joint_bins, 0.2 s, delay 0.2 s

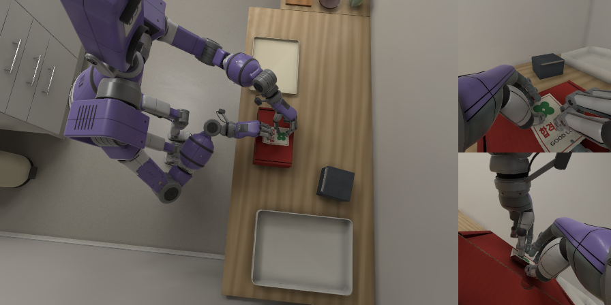R joints 49 31 -55 118 -43 -62 71, 550 -72 97, 74 -2 -67, 67 6 74, 17, tips 16 30 124, 21 61 125, 4 62 126, -12 61 121. L joints 67 11 -35 86 38 -56 31, 618 -56 90, 4 -54 -84, -96 21 -18, 22, tips 17 -30 124, 24 -66 125, 6 -66 126, -10 -40 66. Torso joints 393. Base. Camera 428 -364 1058, -2 20 -98, 100 10 0

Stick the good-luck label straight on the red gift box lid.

122 130 128 136 125 124 126 52 128 129 128 128 128 128 128 128 128 128 128 128 128 128 128 128 128 128 128 101 127 128 128 128 128 128 128 128 128 128 128 128 128 128 128 128
